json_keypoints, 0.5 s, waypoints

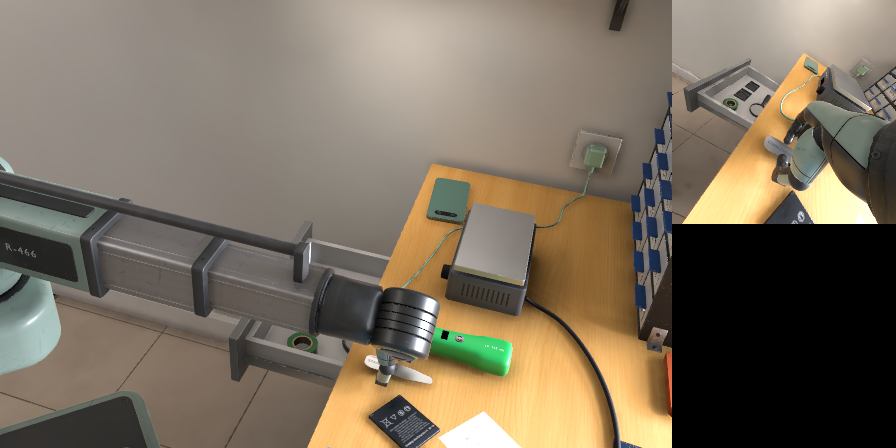R 562 -342 265, -6 7 -100, 71 71 1, 9, tips 18 29 107, 18 63 108, 6 43 67, -10 41 59. Camera 149 -921 1017, 39 72 -58, 89 -45 5
{"arm": {"points": [569.2, -350.1, 384.2, 552.2, -352.2, 264.6, 572.7, -331.7, 264.8], "thumb": [17.9, 29.3, 106.6], "index": [17.9, 63.1, 108.3], "middle": [6.2, 43.5, 66.7], "ring": [-10.4, 41.3, 58.7]}}

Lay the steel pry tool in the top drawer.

{"arm": {"points": [561.6, -344.6, 422.4, 548.5, -341.8, 302.7, 563.5, -328.6, 303.1], "thumb": [17.5, 32.7, 104.2], "index": [18.8, 57.3, 105.8], "middle": [6.3, 44.5, 63.1], "ring": [-10.5, 43.2, 55.9]}}
